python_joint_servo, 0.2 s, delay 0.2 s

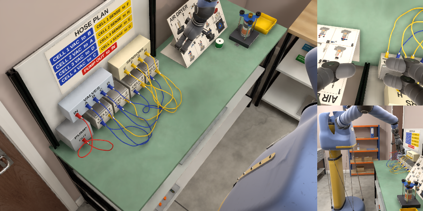R joints 111 57 -119 115 -68 -11 47, 757 -388 268, 30 -5 -95, -13 99 -10, 46, tips 0 -35 159, 15 33 160, -15 34 160. Torso joints 877. Base. Camera 115 464 1319, 39 -40 -83, -72 -70 0
arm.servo_j([1.932, 0.990, -2.080, 2.007, -1.179, -0.197, 0.824])
arm.gripper.move(0.046)
arm.move_thumb(0.000, -0.035, 0.159)
arm.move_index(0.015, 0.033, 0.160)
arm.move_middle(-0.015, 0.034, 0.160)
torso.move(0.877)
base.move(0.000, 0.000, 0.000)

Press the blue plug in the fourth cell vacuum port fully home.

arm.servo_j([1.976, 0.931, -2.005, 2.126, -1.220, -0.194, 1.033])
arm.move_index(0.015, 0.034, 0.160)
torso.move(0.879)
